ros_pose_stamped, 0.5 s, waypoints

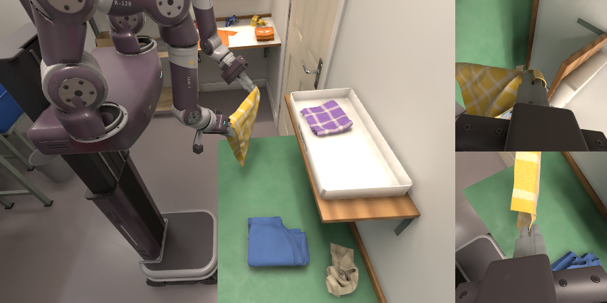R 345 3 1068, 47 42 -78, 86 -41 30, 2. L 440 181 1115, 64 -40 -66, 70 -5 71, 2. Base. Camera 371 -630 1653, -4 68 -73, 100 -2 -7
right_pose: {position: {x: 0.3445, y: 0.0028, z: 1.0679}, orientation: {x: -0.772, y: -0.543, z: -0.329, w: 0.038}}
right_gripper: {position: 0.0019}
left_pose: {position: {x: 0.4400, y: 0.1809, z: 1.1151}, orientation: {x: 0.712, y: 0.567, z: 0.137, w: 0.390}}
left_gripper: {position: 0.0019}
base: {forward: 0.0000, left: 0.0000, turn_left: 0.000}

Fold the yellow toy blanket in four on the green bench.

right_pose: {position: {x: 0.3611, y: -0.0116, z: 1.0779}, orientation: {x: -0.760, y: -0.589, z: -0.269, w: -0.062}}
right_gripper: {position: 0.0030}
left_pose: {position: {x: 0.4302, y: 0.1942, z: 1.0965}, orientation: {x: 0.745, y: 0.499, z: -0.010, w: 0.443}}
left_gripper: {position: 0.0000}
base: {forward: 0.0000, left: -0.0003, turn_left: 0.000}
